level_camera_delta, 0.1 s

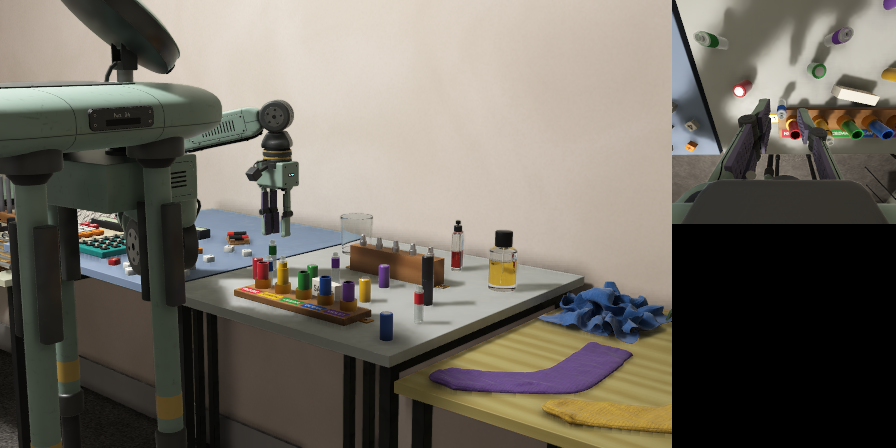R -127 377 1876, 0 100 -1, 75 -1 -67, 34. Base. Camera 512, 0 19 98, 100 0 0

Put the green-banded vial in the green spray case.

R492502556501500500500 B500500500
